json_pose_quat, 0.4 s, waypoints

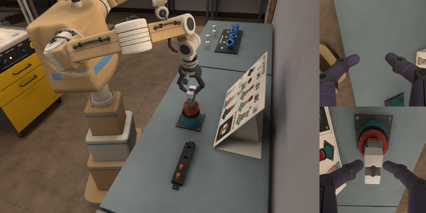R 475 -189 197, 5 17 -98, -94 34 1, 30, tips 0 -22 145, 0 24 146. L 451 242 180, 40 -3 -91, 85 -36 39, 40, tips 0 28 146, 0 -28 147. Base. Camera 400 -981 780, -6 76 -64, 100 2 -7
{"right": {"position": [0.475, -0.189, 0.197], "rotation": [0.071, -0.570, 0.817, 0.054], "gripper": 0.030, "thumb": [0.000, -0.022, 0.145], "index": [0.000, 0.024, 0.146]}, "left": {"position": [0.451, 0.242, 0.180], "rotation": [0.130, 0.809, 0.550, 0.162], "gripper": 0.040, "thumb": [0.000, 0.028, 0.146], "index": [0.000, -0.028, 0.147]}, "base": [0.000, 0.000, 0.000]}

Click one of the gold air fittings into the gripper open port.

{"right": {"position": [0.475, -0.189, 0.208], "rotation": [0.070, -0.570, 0.817, 0.054], "gripper": 0.038, "thumb": [0.000, -0.027, 0.146], "index": [0.000, 0.027, 0.147]}}
